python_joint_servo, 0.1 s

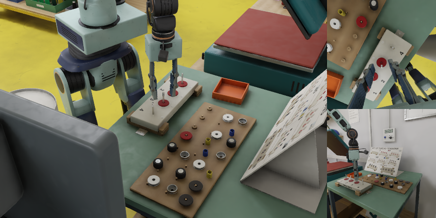R joints -23 26 -30 121 21 37 2, 433 -27 87, 0 -1 -100, -40 -92 1, 44. Torso joints 442. Base. Camera 1208 -640 771, -62 49 -61, 63 78 -1
arm.servo_j([-0.395, 0.460, -0.531, 2.120, 0.365, 0.651, 0.028])
arm.gripper.move(0.044)
torso.move(0.442)
base.move(0.000, 0.000, 0.000)

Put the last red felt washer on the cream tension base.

arm.servo_j([-0.392, 0.461, -0.547, 2.037, 0.337, 0.736, 0.050])
